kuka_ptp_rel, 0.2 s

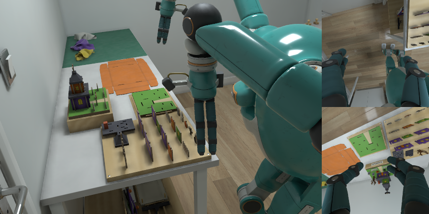R joints 19 138 22 110 -50 78 130, 419 -304 322, 24 -4 -97, 6 100 -3, 55, tips 0 -37 146, 12 35 147, -12 35 147. L joints 91 101 -34 127 -57 107 -32, 329 308 272, 0 0 -100, 0 -100 0, 126, tips 0 75 145, 12 -74 147, -12 -74 147. Torso joints 426. Base. Camera 392 857 631, 4 -88 -48, -100 -1 -7

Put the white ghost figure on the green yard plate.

R: PTP_REL {A1 6.62, A2 -4.10, A3 -6.99, A4 1.48, A5 -1.52, A6 -0.01, A7 -4.18}
R: GRIP(55.1)
